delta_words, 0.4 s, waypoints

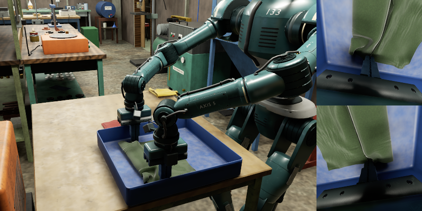R -77 499 918, 0 100 0, -92 0 -40, 2. L 26 499 676, 0 100 0, 93 1 38, 2. Base. Camera 518, 1 37 93, 100 -2 0

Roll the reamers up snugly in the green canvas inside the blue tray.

R left 11 near 3 tipleft 1 open 1 L left 9 near 5 tipnear 1 open 1 B500500500
